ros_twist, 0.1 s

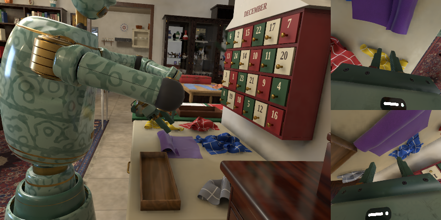R 471 -17 859, 68 -3 -73, 30 93 23, 60. L 504 235 828, -3 -1 -100, -100 1 3, 24. Base. Camera 342 -908 1118, 12 97 -21, 99 -11 6

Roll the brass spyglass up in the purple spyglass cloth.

right_twist: {linear: {x: -0.002, y: 0.064, z: -0.021}, angular: {x: -0.21, y: -0.34, z: 0.35}}
right_gripper: {position: 0.060}
left_twist: {linear: {x: 0.004, y: 0.012, z: -0.011}, angular: {x: 0.00, y: -0.07, z: 0.00}}
left_gripper: {position: 0.024}
cmd_vel: {linear: {x: 0.000, y: 0.000}, angular: {z: 0.00}}
